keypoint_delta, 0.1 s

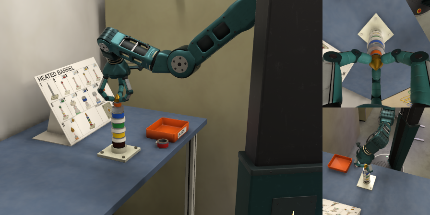R -156 446 1395, 0 100 -1, -17 -1 -99, 21, tips 0 -19 135, 16 9 135, -16 9 135. Base. Camera 652, 0 32 95, 100 0 0

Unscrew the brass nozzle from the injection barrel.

R500499500484500485516501516t500507495i490494493m509495493 B500500500
